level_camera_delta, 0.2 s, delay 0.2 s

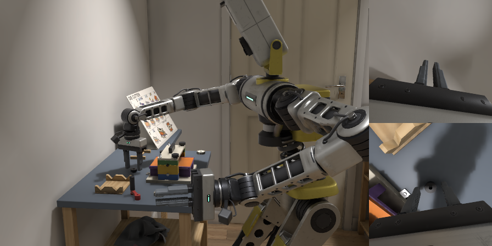R -219 487 1429, 0 100 0, -88 0 48, 50. L -62 342 784, -99 0 -12, 0 -100 0, 13. Base. Camera 511, -1 21 98, 100 2 0

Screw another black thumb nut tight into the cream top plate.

R500510500500500500500 L500500500 B500500500
